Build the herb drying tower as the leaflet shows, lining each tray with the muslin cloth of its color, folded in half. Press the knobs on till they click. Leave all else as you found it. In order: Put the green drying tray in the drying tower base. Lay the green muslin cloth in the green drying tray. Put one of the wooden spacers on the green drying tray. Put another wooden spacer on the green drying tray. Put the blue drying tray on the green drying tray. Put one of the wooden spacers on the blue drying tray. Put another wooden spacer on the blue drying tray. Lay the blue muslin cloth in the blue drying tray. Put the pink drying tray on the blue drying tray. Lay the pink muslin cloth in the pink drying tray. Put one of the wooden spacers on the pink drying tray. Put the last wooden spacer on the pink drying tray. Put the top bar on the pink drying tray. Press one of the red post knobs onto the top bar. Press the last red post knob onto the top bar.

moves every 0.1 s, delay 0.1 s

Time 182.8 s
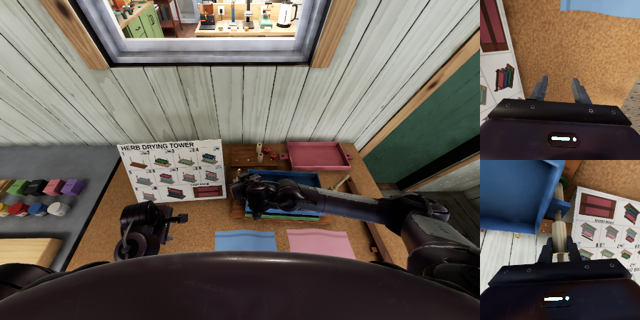C555 R498648326472573563409501459026e601598275 L437660280500600506501506400048e447612188 E500554

R500515499e500522499 L500516499e499521501
R500509499e499519498 L500510499e498517501
hold
hold
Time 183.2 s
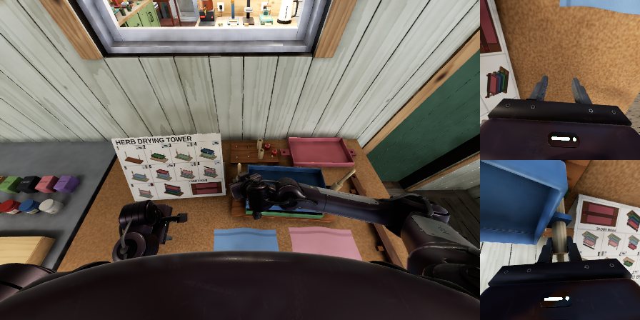C555 R498647326472573563409501459026e601599274 L437659280500600506501506400048e447613188 E500554

hold
hold
hold
R500501499500500500516
hold
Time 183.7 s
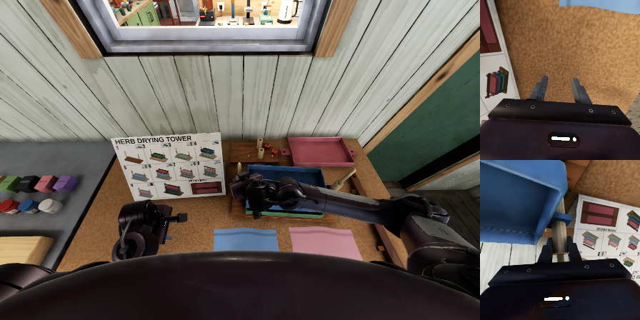C555 R498646326472573563409501459026e601599274 L437659281500600506501506400048e447612188 E500554

hold
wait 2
R500499499
hold
hold
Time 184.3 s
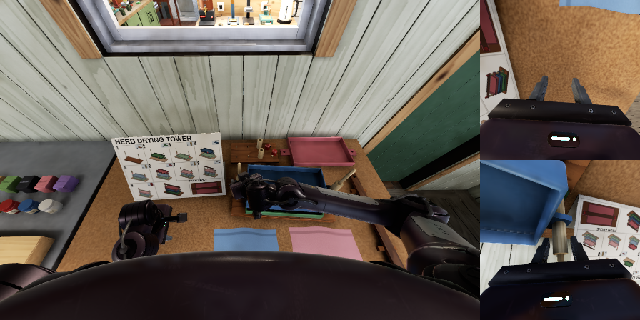C555 R498646326472573563409501459042e601599274 L437659281500600506501506400048e447612188 E500554

R501496496
R503491492
R506485487
R507482483
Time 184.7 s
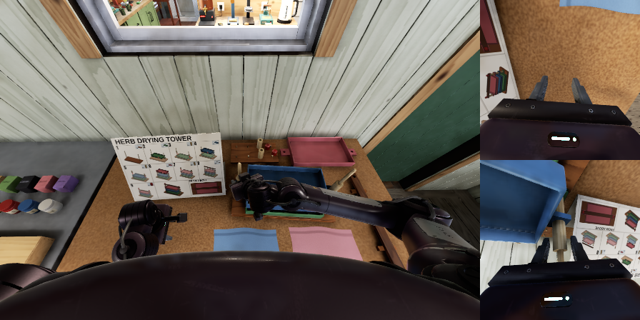C555 R499645324472573563409501459042e602599273 L437659280500600506501506400048e447612188 E500554

R508482480498503501500
R509486481497506501500
R510493484495509502500
R509499488494511503500
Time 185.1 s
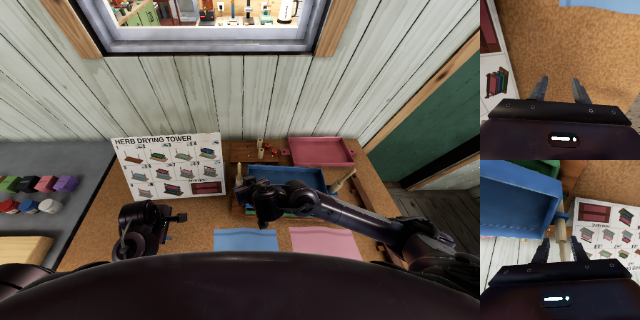C555 R503637316475574562407498464042e602605263 L437659281500600506501506400048e447612188 E500554

R509503489493512503500
R509502489493513503500
R509503488492513503500e479519466
R509503488493512503500e480515469
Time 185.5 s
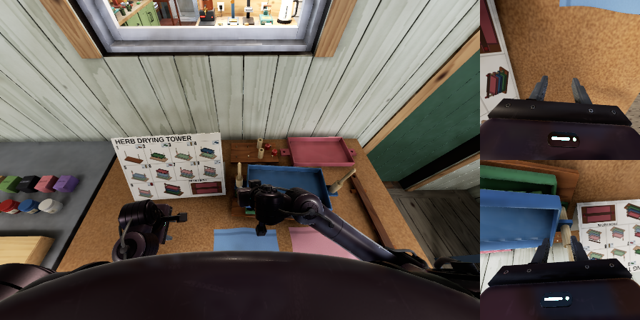C555 R507638311482580557402490483042e595616247 L437659281500600506501506400048e447612188 E500554

R509503488493512503500e483510473
R509502489493513503500e485507476
R509503489493513503500
R509503488493512503500
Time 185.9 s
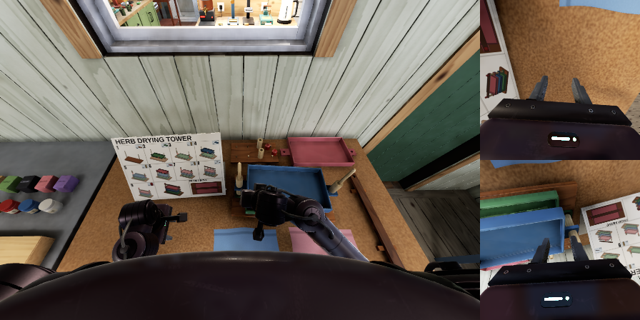C555 R511640307488586550401484504042e587622233 L437659281500600506501506400048e447612188 E500554

R509502488493512503500
R509502488493513503500
R508503488493513503500
R508503488493512504500
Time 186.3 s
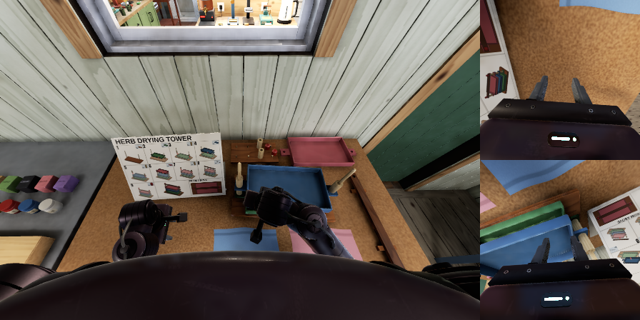C555 R515641302493590542405481524042e581623225 L437659281500600506501506400048e447612188 E500554

R509502488493512504500
R509502488493512503500
R508502488493512503500
R507503488493512503500
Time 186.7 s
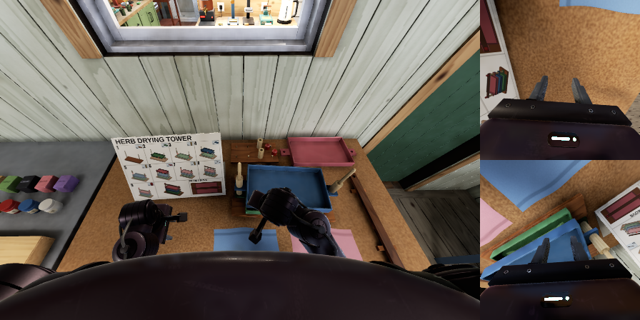C555 R519642297494594533412480544042e576623216 L437659281500600506501506400048e447612188 E500554

R507504489493513502500 L502499499
R507504491495514502500 L505499499
R506505492496514502500 L509499499
R505506492496514501500 L512498499499500500500
